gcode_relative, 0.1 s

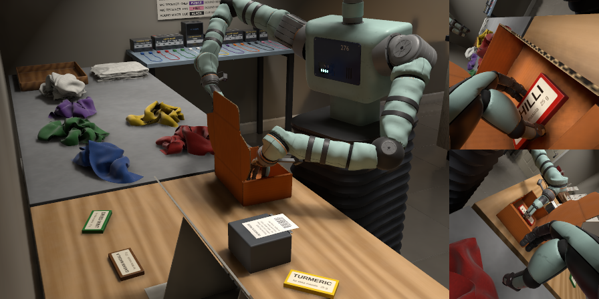R 321 -327 142, 9 2 -100, 26 97 4, 50, tips 13 8 104, 18 71 105, 3 71 105. L 418 -14 18, 19 -8 -98, 30 95 -1, 50, tips 13 -7 105, 18 -70 105, 3 -70 105. Base. Camera 1346 1019 686, -57 -73 -37, -78 62 -2

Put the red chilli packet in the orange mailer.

T1 G91 G1 X0.0 Y0.0 Z0.0 A0.0 B0.0 C0.0 S50.6
T2 G91 G1 X0.0 Y0.0 Z0.0 A0.0 B0.0 C0.0 S49.9
T2 M100 (thumb) -1.0 17.4 1.1
T2 M100 (index) 0.3 -10.3 1.1
T2 M100 (middle) 0.0 -7.2 1.2
